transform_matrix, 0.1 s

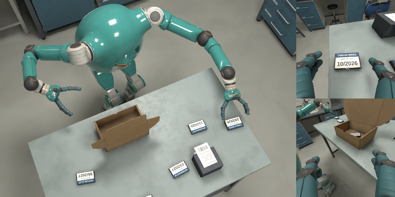R 216 -394 972, 67 58 -47, 62 -78 -7, 126, tips 0 -75 146, 12 74 147, -12 74 147. L 777 268 923, 74 -27 -62, -41 -91 -9, 116, tips 0 67 145, 12 -66 147, -12 -66 147. Base. Camera 1065 -563 2620, -34 27 -90, 60 80 1
right matrix: 0.404 0.624 0.669 0.216 0.248 -0.779 0.577 -0.394 0.881 -0.067 -0.469 0.972; gripper: 0.126; thumb: 0.000 -0.075 0.146; index: 0.012 0.074 0.147; middle: -0.012 0.074 0.147
left matrix: 0.542 -0.405 0.736 0.777 -0.317 -0.910 -0.267 0.268 0.778 -0.089 -0.621 0.923; gripper: 0.116; thumb: 0.000 0.067 0.145; index: 0.012 -0.066 0.147; middle: -0.012 -0.066 0.147
base: 0.000 0.000 0.000

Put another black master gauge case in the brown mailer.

right matrix: 0.404 0.624 0.669 0.216 0.248 -0.778 0.577 -0.394 0.881 -0.067 -0.469 0.972
left matrix: 0.541 -0.406 0.736 0.778 -0.318 -0.909 -0.268 0.268 0.778 -0.089 -0.622 0.921; thumb: 0.000 0.067 0.146; index: 0.012 -0.067 0.147
